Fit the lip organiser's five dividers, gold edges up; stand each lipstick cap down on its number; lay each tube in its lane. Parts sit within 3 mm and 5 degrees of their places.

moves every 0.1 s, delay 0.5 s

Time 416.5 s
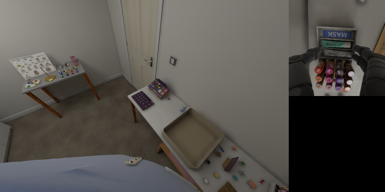C549 R739724208508600497424504436097t500439677i515559678m485559678e683550163

hold
R499498499
R498496498m500499500
R497492498
R497487499
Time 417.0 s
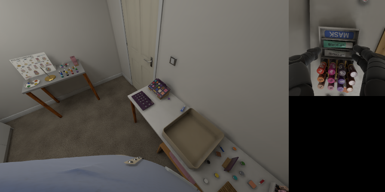C549 R740725209508600497424504436097t500439677i515559678m485559678e683551165

R497484499
R498484498e498501494
R498488499
R498493499
R499496500
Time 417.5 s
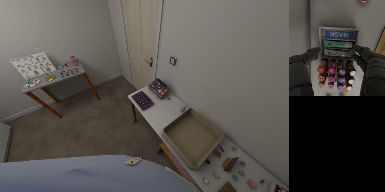C549 R740723209508600497424504436097t500440677i515559678m485559678e683550164

hold
hold
R498498499
hold
hold
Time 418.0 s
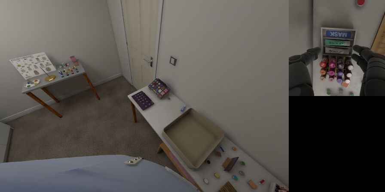C549 R740717209508600497424505436097t500439677i515559678m485559678e681548159

hold
R499491500t500497500i500504500m500503500
R498483501500501500500
R492477508501504500500i500503500
R485475519501508500500
R476477532501514500500e500503498
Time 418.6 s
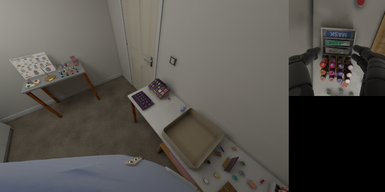C549 R740717209508600497424504436097t500439677i515559678m485559678e681548159

R470480542501518500500
R467483548502520501500
R467485547502520501500
R467487547502520501500
R467488547502520500500
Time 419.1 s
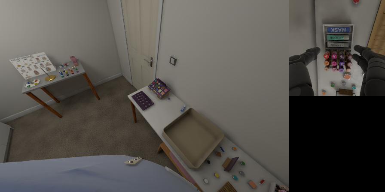C549 R736708214508600498419505442102t500437677i515562678m485561678e679546155

R466489547502520501500
R467490546502520501500
R467492546501520501500
R467492547501520500500
R467493547502520501500
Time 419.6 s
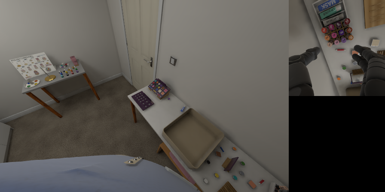C549 R720701238507600498403506475102t500437677i515562678m485561678e680548158

R467493546502520501500
R467494546501520501500
R467494546501520500500
R467495547502520500500e509508543
R467495546502520500500e507507545
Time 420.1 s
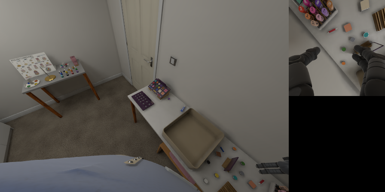C549 R704697262506600498401507511102t500437677i515562678m485561678e686552171

R469494547502520501500e506506546
R467496546501521501500
R468496546501520500500
R467496546501520500500
R468496546501520501500
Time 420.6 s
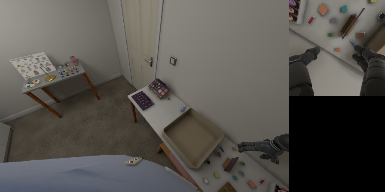C549 R688695286505600499411505545102t500437677i515562678m485562678e691557190

R467496547502520501500
R468497546502520500500e495508550
R468497546501520500500e494507549
R468497547501520501500e491508551
R467498546501520501500
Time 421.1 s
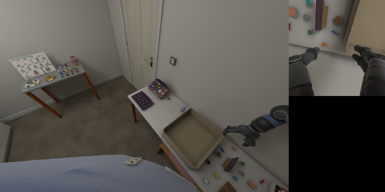C549 R672694311504600499434504575102t500437677i515562678m485562678e694561215

R468498546502520500500
R468499546502520500500
R468500546501520500500
R467501546501520501500e481510549
R467502547501520501500e479509548
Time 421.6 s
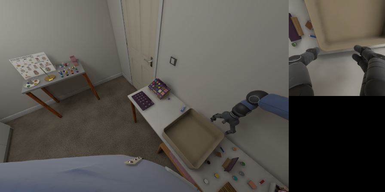C549 R656693335503600499465502594102t500437677i515562678m485562678e691566241

R469502546501519500500
R468504546501519500500
R468506545502520500500
R468508546502520500500
R469510547502520500500e468514544
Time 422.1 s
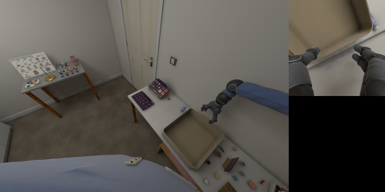C549 R640693360502600499501501600102t500437677i515562678m485562678e683571267

R469514546501519500500
R471516544501518500500
R475520535501515500500
R482523526502512500500
R489527515502507500500
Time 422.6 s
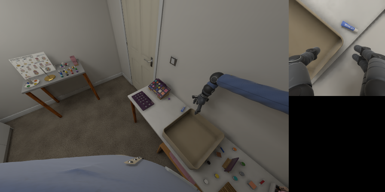C549 R625698384501600500536500593102t500437677i515562678m485562678e670578290

R495529506501503500500
R499528501501501499500e488514506
R499526499
R499521499
R499517499
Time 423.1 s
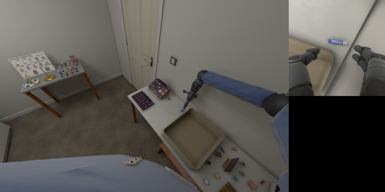C549 R613708403500600500561500579102t500437677i515562678m485562678e654586308

R499509499
hold
hold
hold
hold
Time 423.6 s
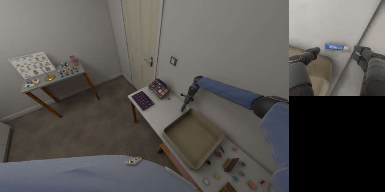C549 R612722404501600500562500578102t500437677i515562678m485562678e648594311

R499502498500501500500
R500507497500503500500
R501513497500504500500
R501516497500503500500
R500517497
R499514498
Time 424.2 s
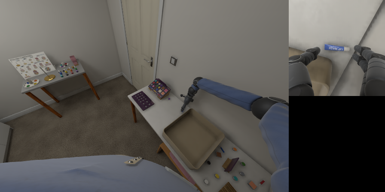C549 R612724404501600501562499578102t500437677i515562678m485562678e647595311

R499508499
R498504499
hold
hold
Rt500507500i500495500m500495500
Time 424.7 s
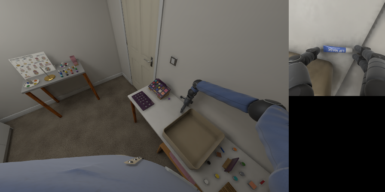C549 R613732403500600500565500576102t500437677i515562678m485562678e646600310

hold
Rt500506500
Ri500495500m500495500
Ri500495500m500495500
Rt500498500i500495500m500495500
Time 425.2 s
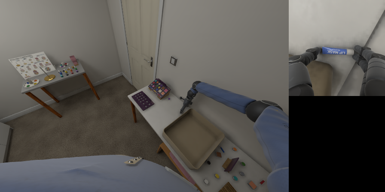C549 R613734403500600500565500576102t500437677i515562678m485561678e645601310

Rt500501500i500499500m500499500
Rt500504500i500498500m500498500
Rt500506500
Rt500507500i500496500m500496500
hold
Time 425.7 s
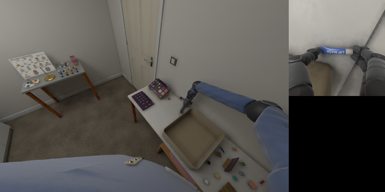C549 R613734403500600500565500576093t500440677i515556678m485556678e645601310

Ri500495500m500495500
R500499499
hold
R499493499
R499484499e503492501
R499473500e506487501
R498464500e508484500
R498459499e510480499
R499456499500501500500e510479500
R500456499500500500500e510479499
R501458496499498500500
R507462486499495500500
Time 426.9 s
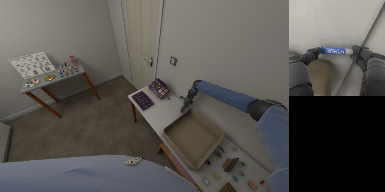C549 R613729403501600501565499576092t500441677i515556678m485555678e647598310

R515469472499489501500
R524474460499484501500
R528479454499482501500e534474465
R529483451499481501500e533467465
R529486451498480501500
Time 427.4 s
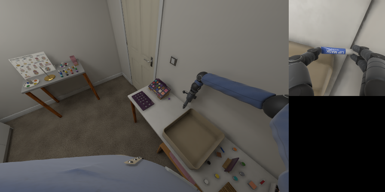C549 R614707402501600501565499576092t500441677i515556678m485555678e654587308

R528490451498480501500
R529492452498480501500
R530495451499481501500
R529496452499481501500e521490456
R529497452499481501500e519489456
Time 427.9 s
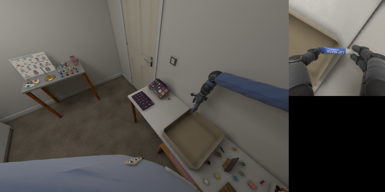C549 R625695383500600501542499591092t500441677i515556678m485555678e670574291

R529498453499480500500
R529499452499480500500
R529500451499481501500
R530501451499481501500
R529502452500481501500
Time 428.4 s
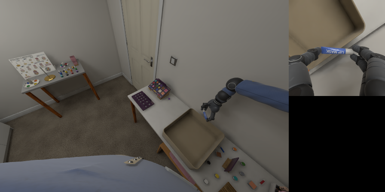C549 R640692358498600499508501600092t500441677i515556678m485555678e684568267

R529502452500481501500e508491452
R529502452499481501500e506492453
R530502453499481501500e504497452
R529504453499481501500
R530504452500480501500
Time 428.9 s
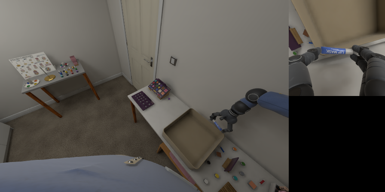C549 R656692333497600498473501596092t500441677i515556678m485555678e691564242

R529503453500481501500
R529504452500481501500
R530504452500480501500
R530504452500480501500
R530504452500481501500
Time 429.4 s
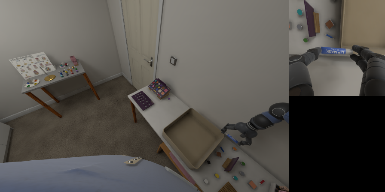C549 R671694309496600497441500581092t500441677i515556678m485555678e694561216

R530505453500481501500
R530505452500481501500
R530504452500481501500
R530505452501481501500
R530505453501480501500
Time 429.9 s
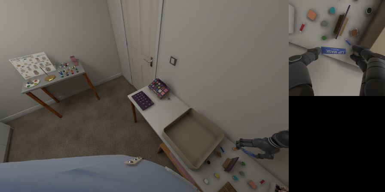C549 R687697285495600496417498555092t500441677i515556678m485555678e692558194

R530505452500480501500
R530505453500481501500
R530506453501481501500
R529506454501481501500
R530506453501481501500
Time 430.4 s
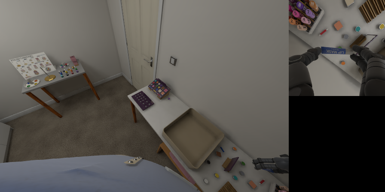C549 R703700260493600495403495524092t500441677i515556678m485555678e688554176

R531507452501480501500e497501492
R531508452500480501500e498503496
R531509453501480501500
R530509455501481501500
R529510454501482501500
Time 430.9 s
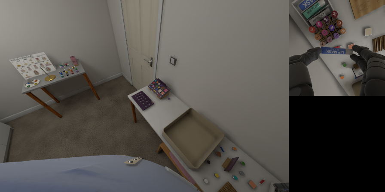C549 R719704236492600494401492488092t500441677i515556678m485555678e684551166

R526511460501483501500
R521511468500486500500
R513511478500491500500
R507510487500495499500
R502509495
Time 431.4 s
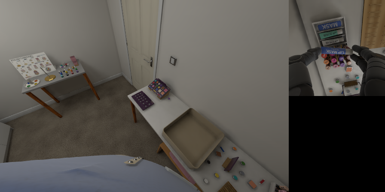C549 R735710212491599493412489455092t500441677i515556678m485555678e682550162

R499506498
hold
R498499500500500500500
hold
hold
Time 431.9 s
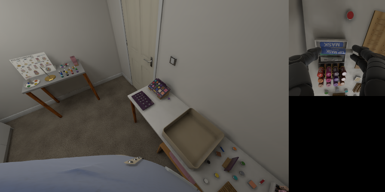C549 R745716197491599493423488437092t500441677i515556678m485555678e683551166

hold
R498501499
R498505500
R498510500
R498513500
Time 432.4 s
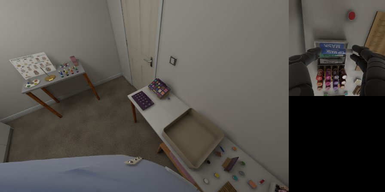C549 R745719197491599492424488436092t500441677i515556678m485555678e684552167

R498512500
R499507499
R499503499
hold
hold
hold
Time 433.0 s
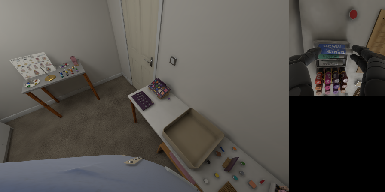C549 R745723197491599492424488436092t500441677i515556678m485555678e685554170

hold
hold
hold
R499499499
R499499499499500500500
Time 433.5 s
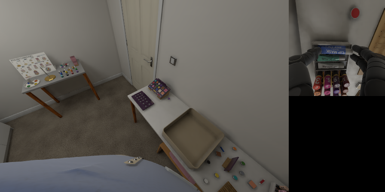C549 R745726197491599492424488436092t500441677i515556678m485555678e686555172

hold
R499499500
hold
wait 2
Rt500503500i500498500m500498500
Rt500499500i500499500m500499500
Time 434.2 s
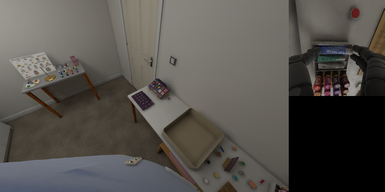C549 R745726197491599491424488437092t500441677i515556678m485555678e686556172

R498498499t500498500i500502500m500502500
Rt500498500i500503500m500503500
hold
Rt500501500i500502500m500503500
Rt500501500
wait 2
R498498499
R497496498502499497500
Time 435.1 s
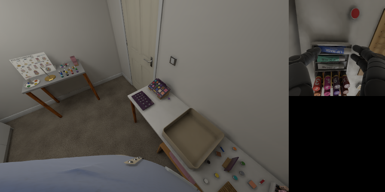C549 R745726197491599491424488437096t500439677i515558678m485557678e686556172

R496493497504499493500
R496491494505500490500
R499491492504500488500
R503493492503500490500
R505496495
R506498498
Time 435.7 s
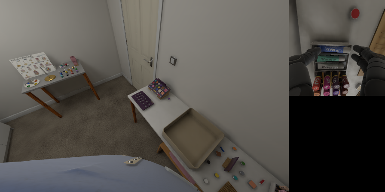C549 R745726196494600493424490436096t500440677i515559678m485559678e685555171

R506499502
R505499505
R504499506
R503499504
R503499503
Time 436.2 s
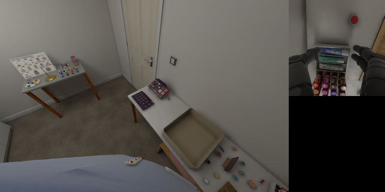C549 R747723194508600498424504436096t500440677i515559678m485559678e682548161

hold
R501499501
R501499501
hold
hold
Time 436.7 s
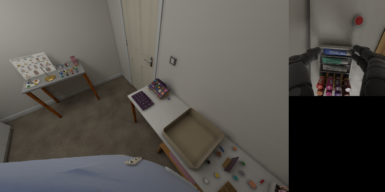C549 R750724196508600498424504436096t500440677i515559678m485559678e683550163

R499499500
R499498500
R498496499
R497492499
R497487498
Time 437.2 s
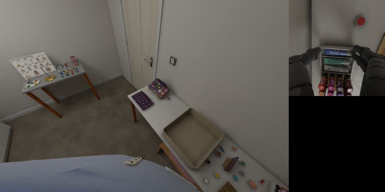C549 R751724196508600498424504436097t500440677i515559678m485559678e683550164

R498484498
R498484498
R498488500
R498493500
R499496500
hold
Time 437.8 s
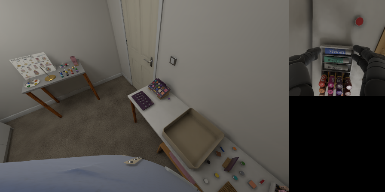C549 R750721196508600498424504436097t500440677i515559678m485559678e682549163

hold
hold
R495499498498500503500
R491500496496500507500
R485501494494501512500
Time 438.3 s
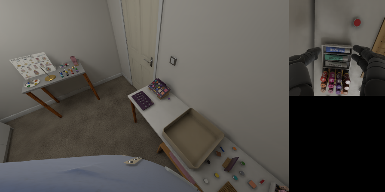C549 R750717196508600498424504436097t500440677i515559678m485559678e681547160

R483503493493501515500
R485506495494501513500
R489507496496500509500
R493507497497500505500
R496506499
R498504499
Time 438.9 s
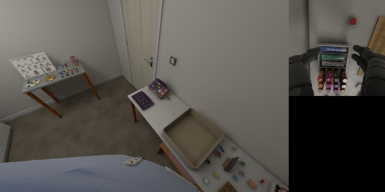C549 R747718194499600493423494436097t500440677i515559678m485559678e683549163

R498503499
R497501500
R496499500
R496499499
R496499499
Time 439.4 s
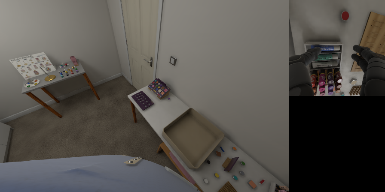C549 R742722192484598487425479437097t500440677i515559678m485559678e686555172

R497497499
R497496499
R498496499
R498495500
R499493500
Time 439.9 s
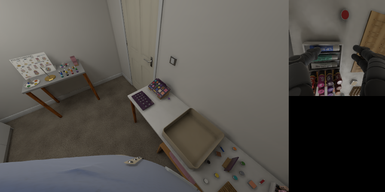C549 R741723192484598486425479437097t500439677i515559678m485559678e686555172

R499490500
R502488501502500497500
R507487502503500494500
R513490504505500489500
R517495507507499486500
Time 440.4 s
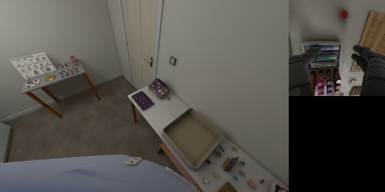C549 R741722192484598486425479437097t500440677i515559678m485559678e686554172

R516497506507499486500
R512497504505500489500
R505498502503500494500
hold
hold
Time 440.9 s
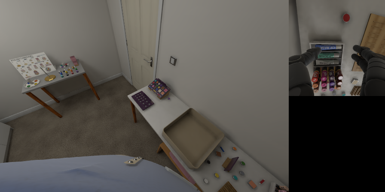C549 R744718194492599490424488436097t500440677i515559678m485559678e684550166

hold
R502502497
R504507495
R503511495
R500512497
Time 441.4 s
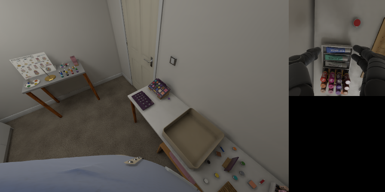C549 R750717196507600497424504436097t500440677i515559678m485559678e681547161

R499509499
R499505499
R499501500
R499500501
R500499502
